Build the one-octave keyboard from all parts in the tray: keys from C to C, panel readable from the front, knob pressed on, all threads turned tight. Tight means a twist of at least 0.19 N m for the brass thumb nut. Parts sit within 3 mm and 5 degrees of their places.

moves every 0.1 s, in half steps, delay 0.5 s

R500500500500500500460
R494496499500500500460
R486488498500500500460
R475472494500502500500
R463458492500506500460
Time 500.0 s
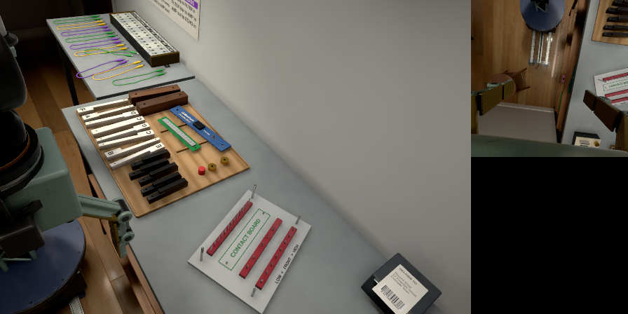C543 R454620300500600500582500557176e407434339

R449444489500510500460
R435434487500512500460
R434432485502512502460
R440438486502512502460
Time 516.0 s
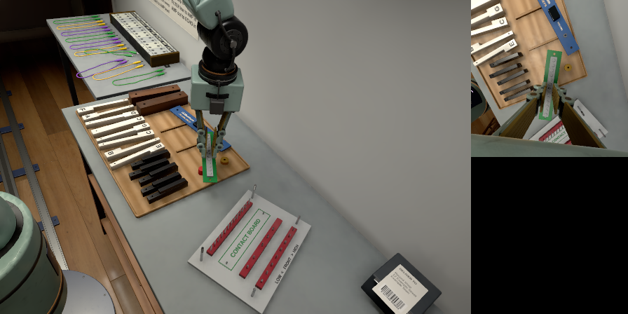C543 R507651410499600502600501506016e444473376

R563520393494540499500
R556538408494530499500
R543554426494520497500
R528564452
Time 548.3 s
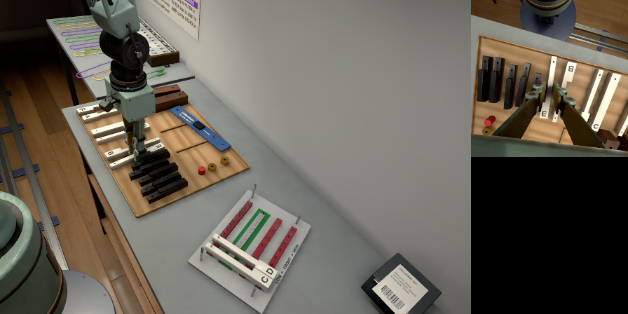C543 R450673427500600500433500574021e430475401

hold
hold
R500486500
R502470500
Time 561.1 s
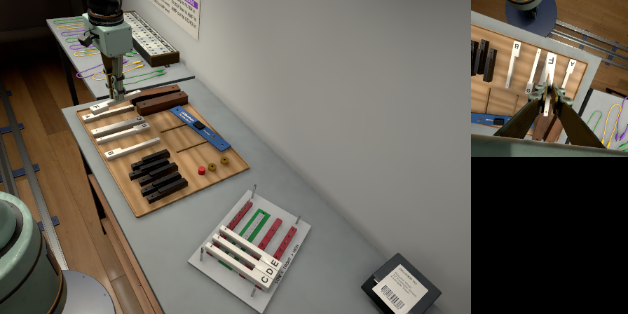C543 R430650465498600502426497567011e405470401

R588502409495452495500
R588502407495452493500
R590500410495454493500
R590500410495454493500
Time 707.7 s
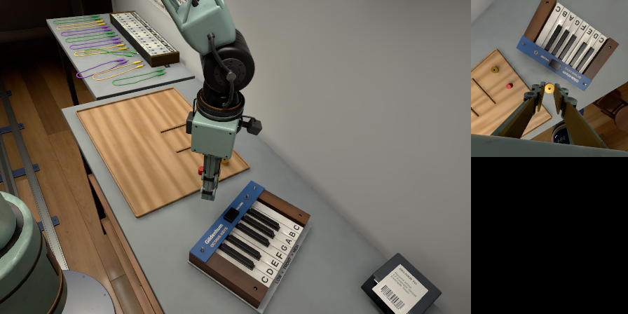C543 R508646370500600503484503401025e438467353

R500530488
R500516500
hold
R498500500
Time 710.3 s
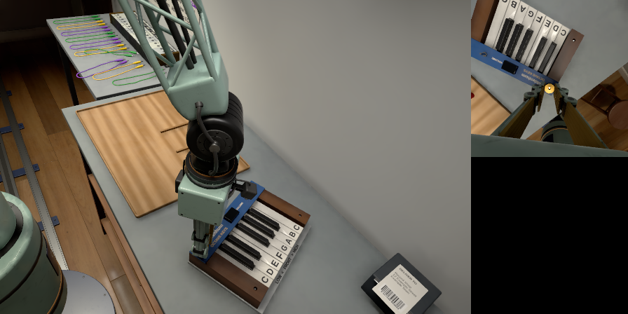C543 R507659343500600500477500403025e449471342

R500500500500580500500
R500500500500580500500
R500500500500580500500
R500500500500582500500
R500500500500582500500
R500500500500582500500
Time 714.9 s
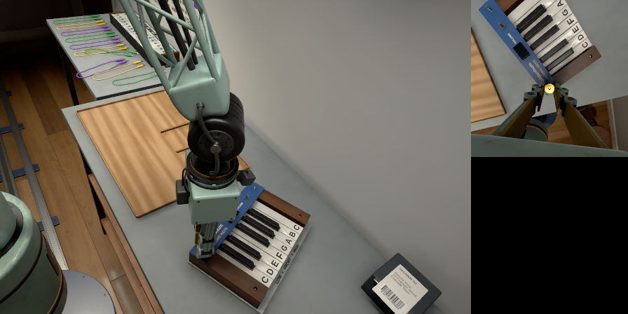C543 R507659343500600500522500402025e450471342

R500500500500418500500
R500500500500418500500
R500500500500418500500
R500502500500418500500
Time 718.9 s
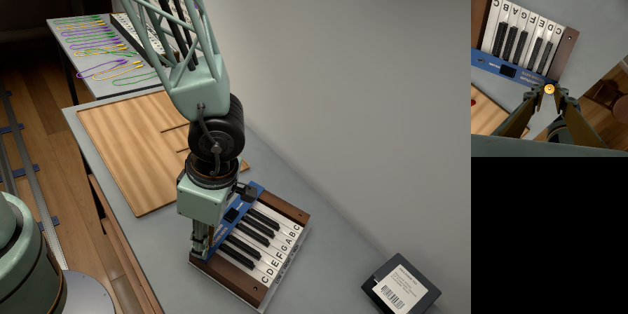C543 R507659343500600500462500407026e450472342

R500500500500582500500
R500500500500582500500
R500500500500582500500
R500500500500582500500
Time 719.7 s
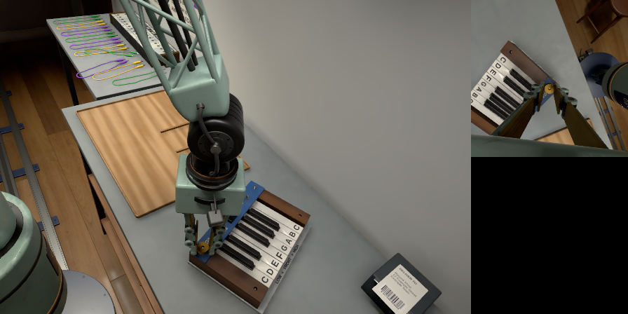C543 R507660343500600500400500504026e450472342

R500500500500582500500
R500500500500582500500
R500500500500582500500
R500500500500582500500
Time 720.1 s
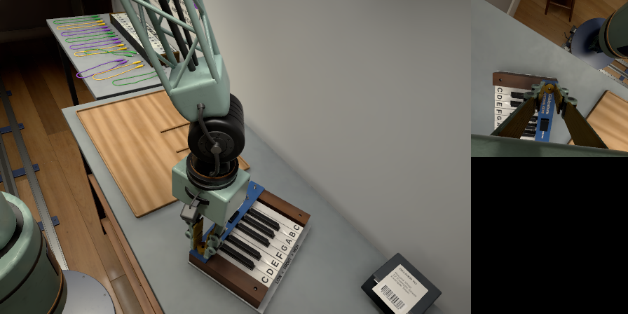C543 R507660343500600500420500561026e450472342

R500500500500582500500
R500500500500582500500
R500500500500582500500
R500500500500580500500
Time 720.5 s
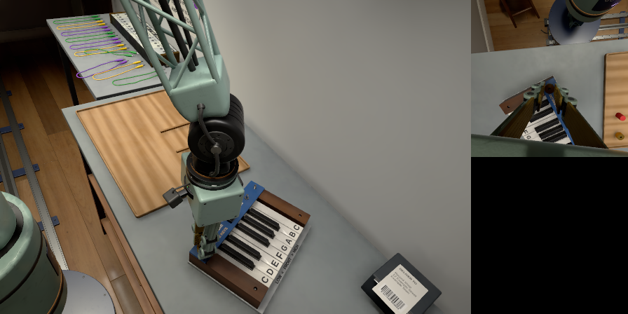C543 R507660343500600500470500595026e450472342

R500500500500582500500
R500500500500582500500
R500500500500582500500
R500500500500582500500
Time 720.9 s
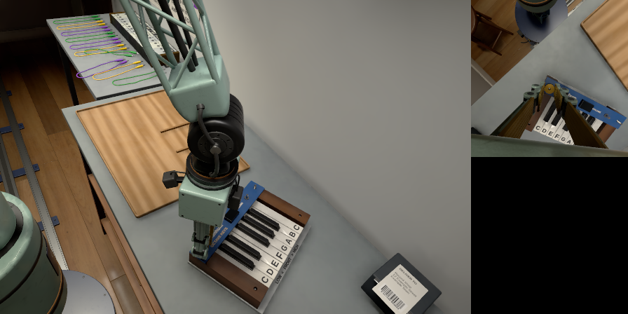C543 R507660343500600500530500595026e450472342

R500500500500582500500
R500500500500582500500
R500500500500582500500
R500500500500582500500
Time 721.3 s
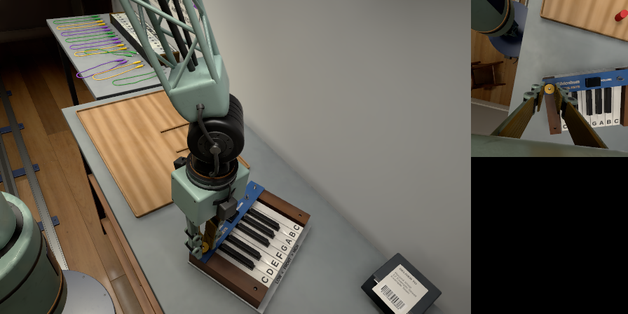C543 R507660343500600500579500561026e450472342

R500500500500582500500
R500500500500582500500
R500500500500582500500
R500500500500582500500
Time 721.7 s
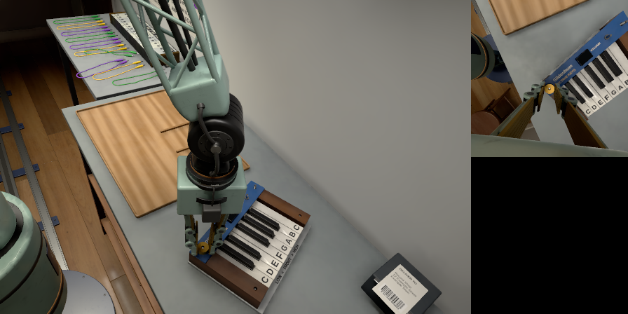C543 R507660343500600500600500505026e450472342

R500500500500582500500
R500500500500582500500
R500500500500572500500
R500500500500542500500
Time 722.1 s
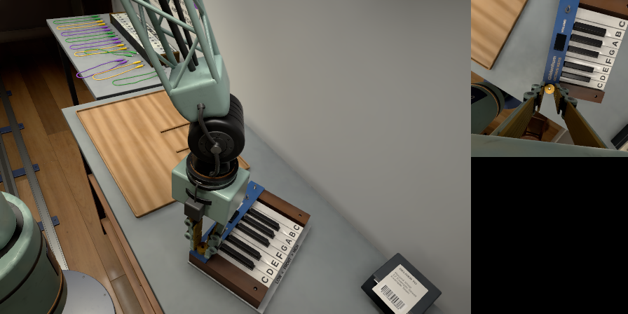C543 R507660343500600500584500446026e450472342

hold
hold
R500498500500466500510
R500498500500432500506
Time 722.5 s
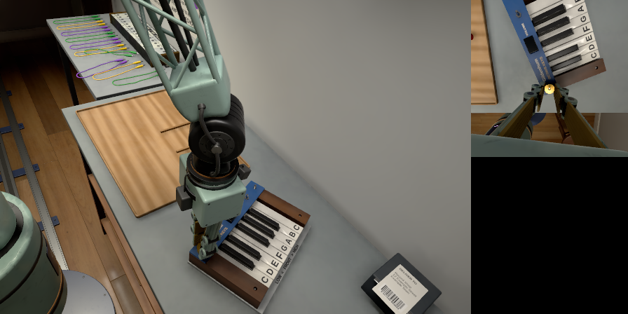C543 R507660343500600500545500411026e450472342

R500500500500418500500
R500500500500418500500
R500500500500418500500
R500500500500420500500
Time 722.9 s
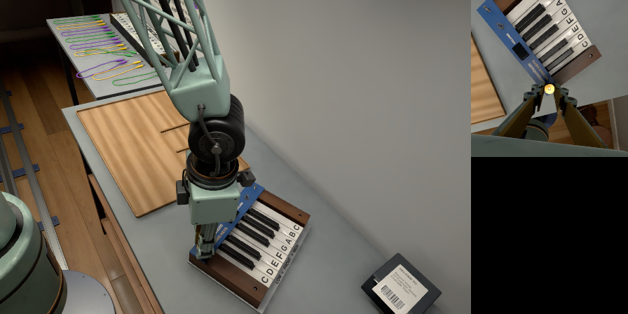C543 R507660343500600500521500402026e451472342

R500500500500420500500
R500500500500418500500
R500500500500418500500
R500500500500420500500
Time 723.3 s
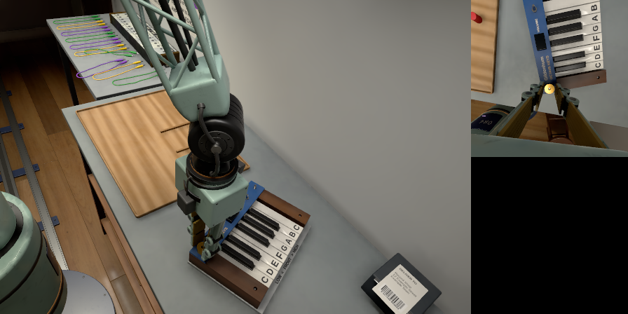C543 R507660343500600500568500427032e450472342

R500500500500420500500
R500500500500420500500
R500500500500420500500
R500500500500418500500
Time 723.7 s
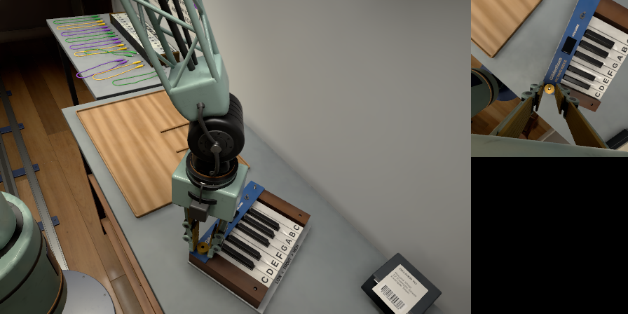C543 R507660343500600500596500471032e450472343

R500500500500418500500
R500500500500420500500
R500500500500420500500
R500500500500420500500
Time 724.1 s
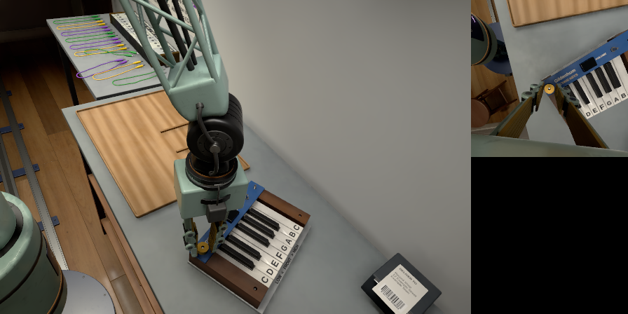C543 R507660343500600500593500537032e450472342

R500500500500420500500
R500500500500420500500
R500500500500418500500
R500500500498418500500
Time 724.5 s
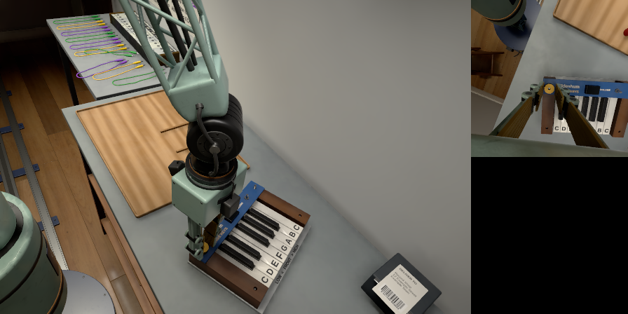C543 R507660343500600500555500584032e450471342

R500500500498420500500
R500500500500420500500
R500500500500420500500
R500500500500418500500
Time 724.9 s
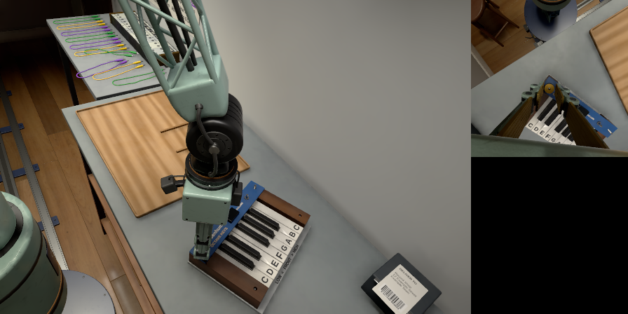C543 R507660343500600500498500600032e450471342

R500500500500418500500
R500500498500420500500
R500500500500420500500
R500500500500420500500
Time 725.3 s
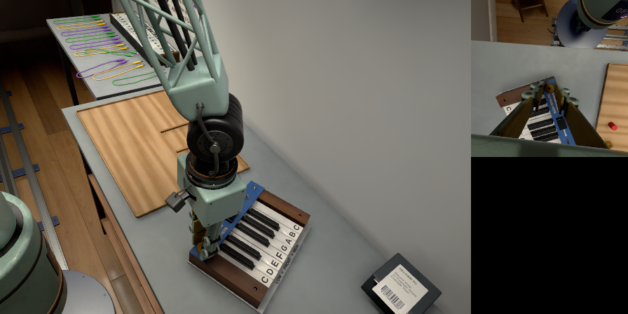C543 R507660343500600500448500586032e450472342

R500500500500418500500
R500500500500418500500
R500500500500420500500
R500500500500420500500
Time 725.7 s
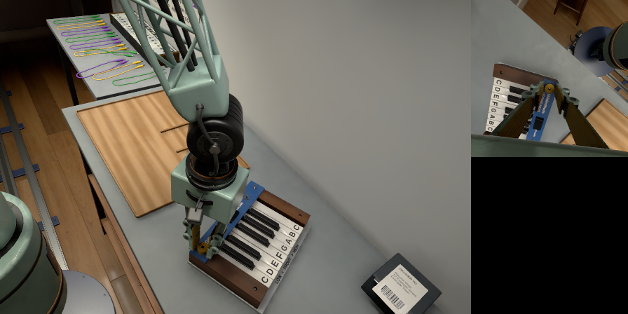C543 R507660343500600500406500534032e450472342

R500500500500420500500
R500500500500420500500
R500500500500418500500
R500500500500420500500
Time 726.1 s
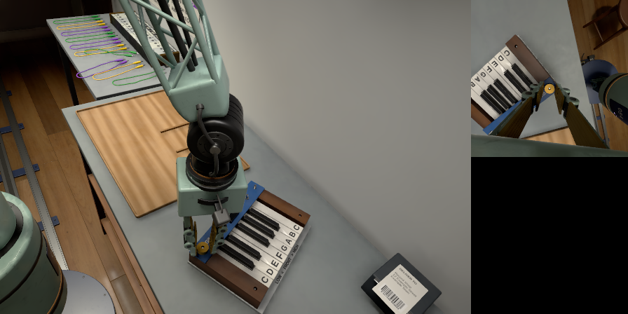C543 R507660343500600500403500474032e450472342

R500500500500428500488
R500500500500480500500
R500500500500542500500
R500500500500576500500
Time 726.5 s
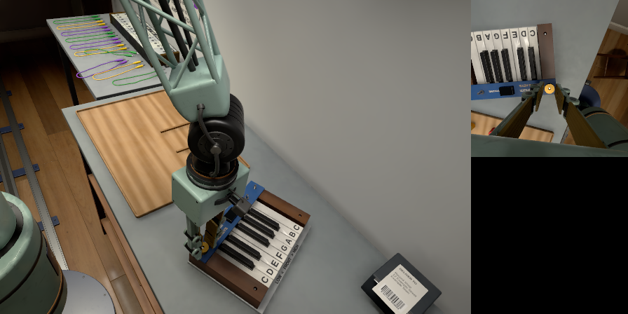C543 R507660343500600500434500424032e450472342

R500500500500584500500
R500500500500584500500
R500500500500582500490
R500500500500582500500
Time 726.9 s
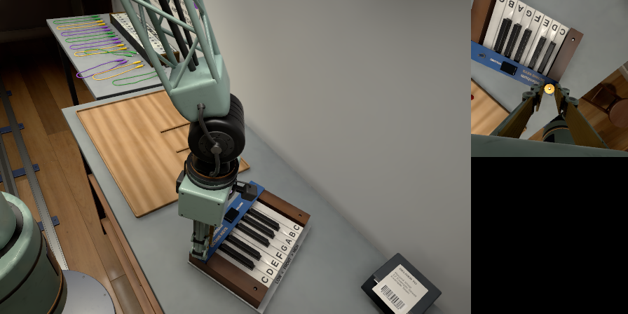C543 R507660343500600500472500404028e450472342

R500500500500582500500
R500500500500582500500
R500500500500582500500
R500500500500582500500
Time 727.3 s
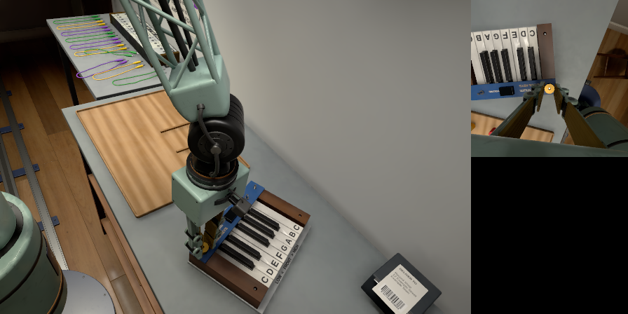C543 R507660343500600500423500436027e450472342

R500500500500582500500
R500500500500582500500
R500500500500582500500
R500500500500582500500
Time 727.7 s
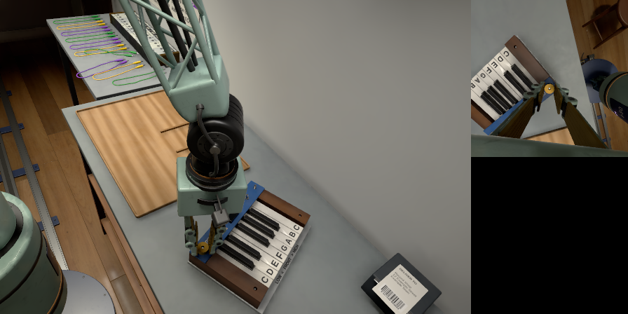C543 R507660343500600500400500491026e450472342

R500500500500582500500
R500500500500582500500
R500500500500582500500
R500500500500582500500
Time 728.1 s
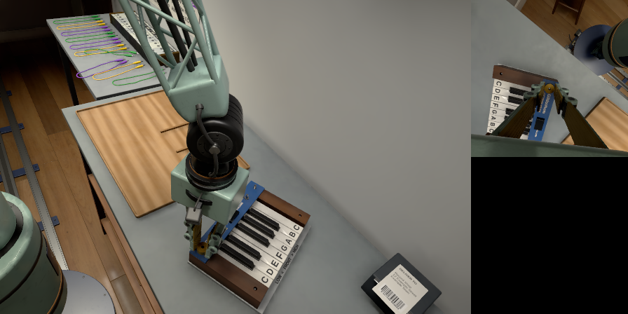C543 R507660343500600500413500550026e450472342

R500500500500582500500
R500500500500582500500
R500500500500582500500
R500500500500582500500
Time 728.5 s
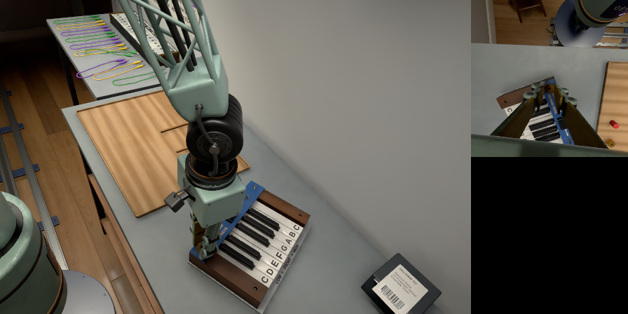C543 R507660343500600500458500591026e450472342

R500500500500582500500
R500500500500582500500
R500500500500582500500
R500500500500582500500
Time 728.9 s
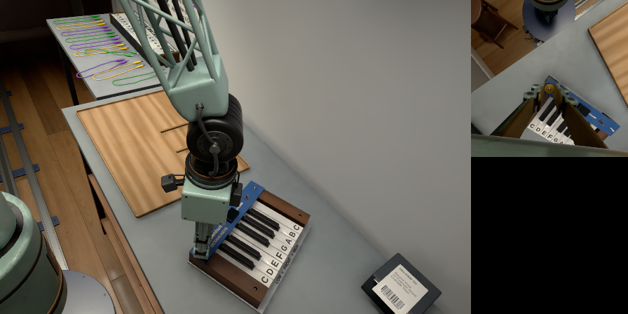C543 R507660343500600500517500598026e450472342

R500500500502582500500
R500498500500582500500
R502498500500582500500
R500498500500582500500
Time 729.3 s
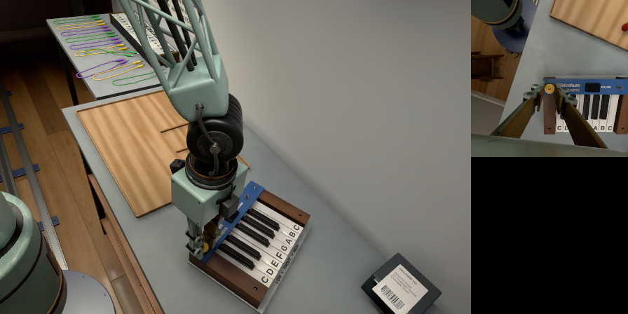C543 R507660343500600500571500571026e450472343

R500498500502582500500
R500498500500582500500
R502498500500582500500
R500498500500582500500
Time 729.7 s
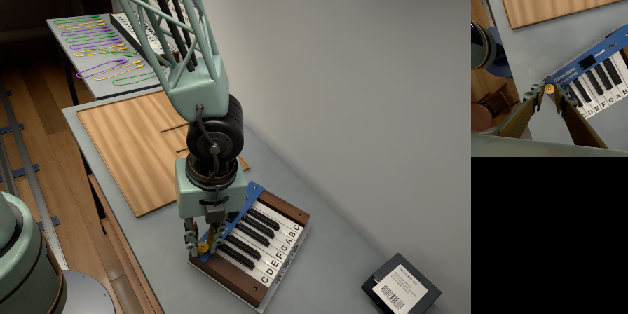C543 R507660343500600500598500517026e450472342

R500498500500582500500
R500498500500582500500
R500498500500582500500
R500498500500564500500
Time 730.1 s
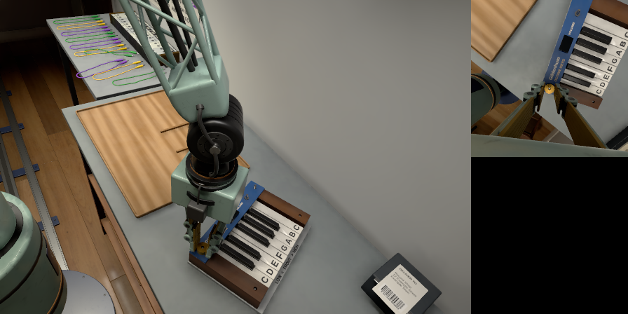C543 R507660343500600500594500465026e450472342

R500498500500530500500
hold
hold
hold
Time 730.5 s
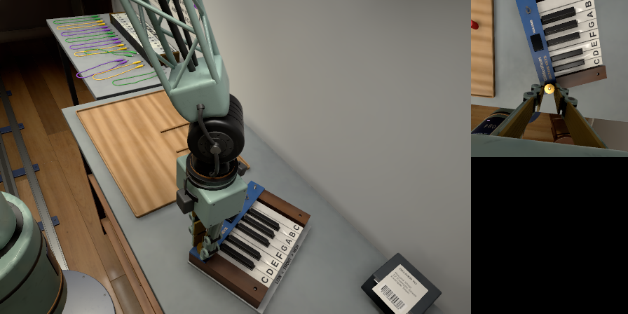C543 R507660343500600500550500413026e450472342

hold
hold
R500496500
hold
hold
R500500500
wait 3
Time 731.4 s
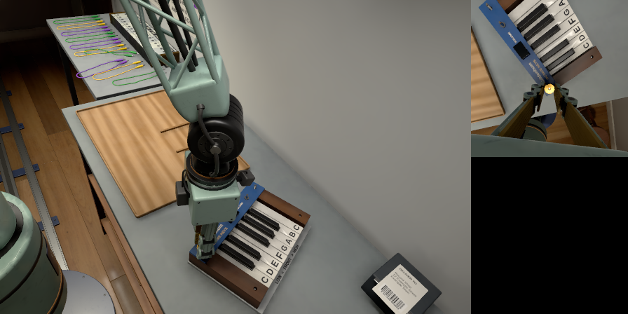C543 R507660343500600500523500403026e450472342

R500498500500466500510
R500498500500432500506
R500498500500418500500
R500498500500418500500
R500500500500418500500
R500500500500420500500
R500502500500418500500
R500500500500418500500
